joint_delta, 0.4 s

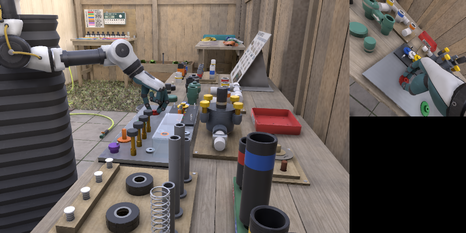R joints -5 7 97 -8 -58 25, 418 -303 32, 0 0 -100, 94 -34 0, 16, tips 15 31 124, 23 62 125, 7 63 125, -10 41 60, -21 40 55. Torso joints 450. Base. Camera 127 -1180 326, 36 87 -33, 92 -39 0

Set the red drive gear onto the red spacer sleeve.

R507508526505463506484t501506499i500498499m500499500r500500501l500500500 B500500500
